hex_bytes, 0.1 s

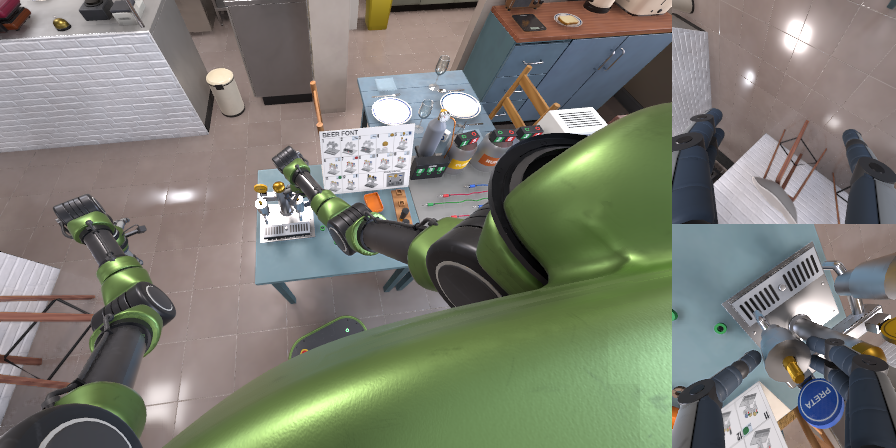R -149 852 536, -27 96 11, -90 -29 33, 49, tips 0 -34 145, 12 32 147, -12 33 147. L -687 772 323, -35 88 33, 36 45 -82, 126, tips 0 75 145, 12 -74 147, -12 -74 147. Base. Head -27 63. Camera 1816, 0 89 45, 100 0 0

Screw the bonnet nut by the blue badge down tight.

8008008008028BC5859BE800800800800800800800800800800800800800800800000800800800800800800800800800800800800800800
